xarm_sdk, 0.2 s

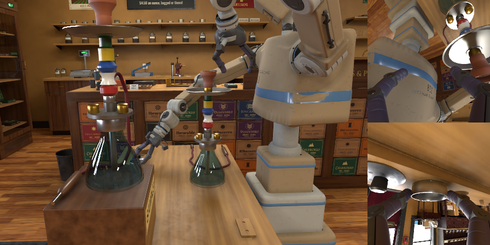R 620 -73 35, 62 35 -71, -49 87 0, 54, tips 0 -34 147, 0 36 147. L 253 182 433, -29 -49 -82, 86 -51 0, 68, tips 0 42 146, 0 -42 146. Base. Camera 444 1052 462, -3 -97 -22, -100 3 -1
right.set_servo_cartesian([620.3, -73.2, 35.3, -180.0, 45.0, -150.5])
right.set_gripper_position(361)
right.move_thumb(0.0, -34.4, 146.5)
right.move_index(0.0, 35.8, 147.0)
left.set_servo_cartesian([253.0, 181.7, 432.5, -179.8, 35.0, 59.5])
left.set_gripper_position(457)
left.move_thumb(0.0, 42.4, 145.8)
left.move_index(0.0, -42.0, 146.3)
base.move(0.0, 0.0, 0.0)

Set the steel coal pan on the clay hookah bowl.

right.set_servo_cartesian([620.3, -73.3, 35.1, -180.0, 45.0, -150.5])
right.set_gripper_position(246)
right.move_thumb(0.0, -19.5, 142.4)
right.move_index(0.0, 11.5, 140.4)
left.set_servo_cartesian([253.1, 181.8, 432.5, -179.8, 35.0, 59.5])
left.set_gripper_position(456)
left.move_thumb(0.0, 42.2, 145.8)
left.move_index(0.0, -41.7, 146.3)
base.move(0.1, 0.0, 0.0)
